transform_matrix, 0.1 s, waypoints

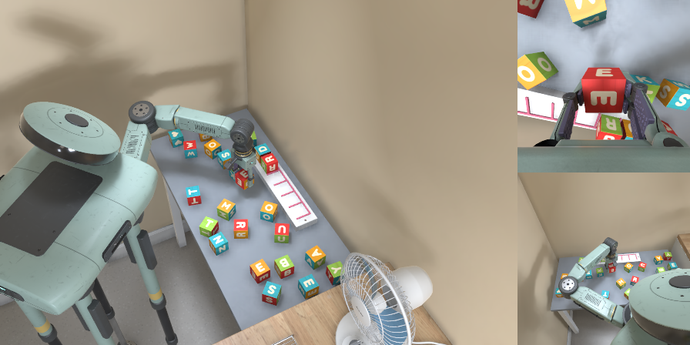R 620 -239 87, 0 0 -100, 41 91 0, 50. Camera -559 -819 1620, 60 27 -75, 39 -92 -1
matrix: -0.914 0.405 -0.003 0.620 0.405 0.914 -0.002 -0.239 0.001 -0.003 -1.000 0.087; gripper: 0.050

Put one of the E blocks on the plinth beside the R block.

matrix: -0.996 -0.084 -0.003 0.658 -0.084 0.996 -0.003 -0.276 0.003 -0.002 -1.000 0.129; gripper: 0.042
